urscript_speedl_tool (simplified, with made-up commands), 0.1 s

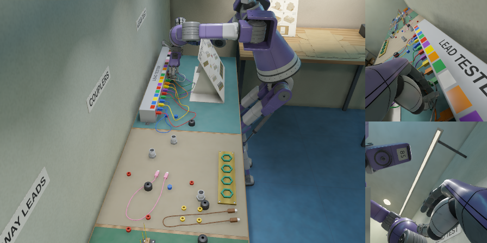R -5 702 1883, 4 -3 -100, 4 -100 4, 22, tips 15 28 124, 24 66 125, 6 65 125, -10 40 66. L -64 907 1648, -1 100 -2, 7 2 100, 7, tips 14 -35 125, 24 -56 125, 7 -57 126, -10 -43 56. Base. Camera 966, 0 60 80, 100 1 0

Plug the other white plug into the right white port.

right: speedl(in_tool([0.000, 0.000, 0.000, 0.00, 0.00, 0.00]), a=5)
right: rq_move(194)
right: set_thumb([0.000, 0.000, 0.000])
right: set_index([0.000, 0.000, 0.000])
right: set_middle([0.000, 0.000, 0.000])
right: set_ring([0.000, 0.000, 0.000])
left: speedl(in_tool([0.020, 0.004, 0.006, -0.05, -0.04, 0.04]), a=5)
left: rq_move(255)
left: set_thumb([0.000, 0.000, 0.000])
left: set_index([0.000, 0.000, 0.000])
left: set_middle([0.000, 0.000, 0.000])
left: set_ring([0.000, 0.000, 0.000])
set_base([0.000, 0.000, 0.00])
